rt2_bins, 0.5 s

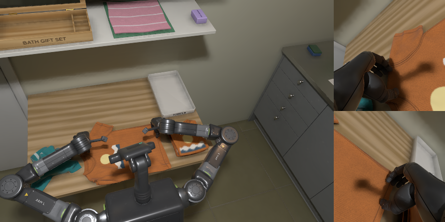R 525 -183 30, 2 0 -100, 100 0 2, 43, tips 14 18 124, 21 76 125, 4 76 125, -13 77 122, -28 78 109. L 527 183 29, 2 0 -100, -100 1 -2, 44, tips 15 -18 124, 21 -76 126, 4 -76 126, -13 -76 122, -28 -79 109. Base. Camera -260 124 1244, 58 -26 -77, -31 -95 9

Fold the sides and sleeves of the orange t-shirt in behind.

0 128 128 122 128 128 128 141 128 128 128 128 128 128 128 128 128 128 128 128 128 128 128 129 128 122 128 128 128 139 128 128 128 128 128 128 128 128 128 128 128 128 128 128 128 128 128 128
